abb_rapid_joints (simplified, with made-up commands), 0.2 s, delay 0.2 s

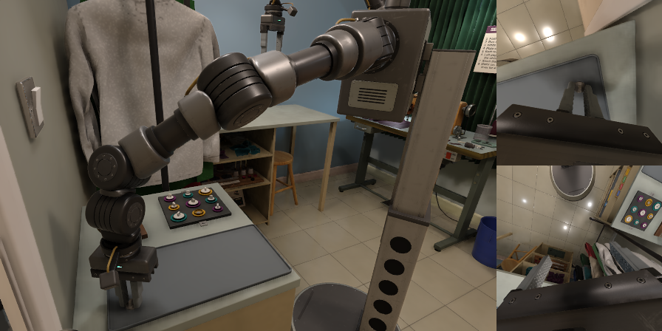R joints 153 -4 -135 100 -27 54 -160, 456 -25 488, 0 0 -100, 0 100 0, 110. L joints 61 70 -107 45 -49 22 12, 342 764 22, 1 0 -100, 89 45 1, 18. Torso joints 899. Base. Camera -74 1021 504, 47 -80 -38, -85 -52 3
T_ROB_R: MoveAbsJ [153.1,-4.4,-135.3,100.3,-27.2,53.9,-160.0], v10, fine, tool0;
T_ROB_R: g_MoveTo 110.0;
T_ROB_L: MoveAbsJ [61.3,70.4,-107.3,45.2,-48.8,22.1,11.6], v10, fine, tool0;
T_ROB_L: g_MoveTo 18.0;
Set_torso [898.5];
Set_base [0.0,0.0,0.0];

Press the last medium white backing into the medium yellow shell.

T_ROB_L: MoveAbsJ [61.2,70.3,-107.3,45.2,-48.7,22.1,11.7], v10, fine, tool0;
T_ROB_L: g_MoveTo 0.0;
